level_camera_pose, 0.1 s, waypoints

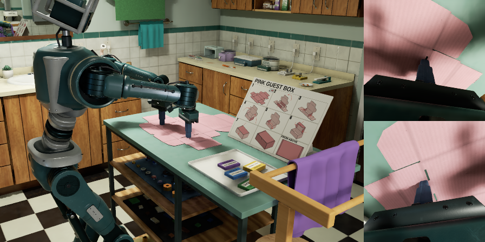R 33 626 1655, 2 100 2, -43 -1 90, 0. L -96 626 1831, 1 100 0, -67 1 74, 0. Base. Camera 641, 0 32 95, 100 0 0
R508656664502600502457499590000 L476657708501600500433501574000 B500500500

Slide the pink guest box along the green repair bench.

R496659655500600500457499590000 L464658700500600499433500574000
